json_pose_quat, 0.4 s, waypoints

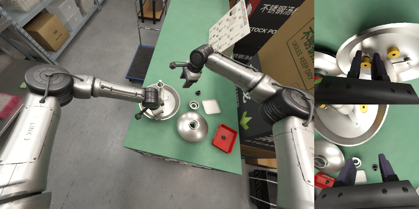R 622 -125 190, -3 18 -98, 98 20 0, 52. L 484 18 92, 9 -17 -98, 88 48 0, 24. Base. Camera 222 3 715, 43 3 -90, 6 -100 0
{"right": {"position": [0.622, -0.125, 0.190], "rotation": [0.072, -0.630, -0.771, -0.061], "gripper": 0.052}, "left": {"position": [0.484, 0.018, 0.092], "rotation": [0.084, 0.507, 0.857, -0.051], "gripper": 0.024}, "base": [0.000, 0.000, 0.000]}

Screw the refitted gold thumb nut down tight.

{"right": {"position": [0.621, -0.124, 0.189]}, "left": {"position": [0.482, 0.019, 0.092], "rotation": [0.082, 0.503, 0.859, -0.047], "gripper": 0.039}}
